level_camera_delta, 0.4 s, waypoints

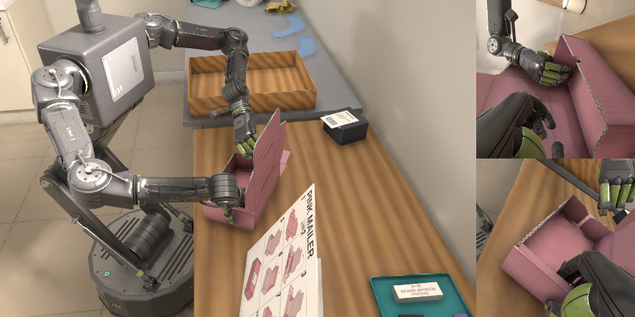R -41 828 769, -1 100 -4, 28 4 96, 9, tips 16 37 122, 21 62 124, 5 61 123, -12 59 120, -27 62 109. L 36 766 965, 55 78 -28, 28 14 95, 9, tips 17 -30 106, 18 -65 108, 6 -43 75, -10 -40 66, -21 -39 60. Base. Camera 1639, -2 62 78, 100 3 0

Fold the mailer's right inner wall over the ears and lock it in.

R499503499501500500491t502524490i499479491m500489494r500495498l500500500 L443476466524502524499t500501500i500500500m500499499r500500500l500500500 B500500500
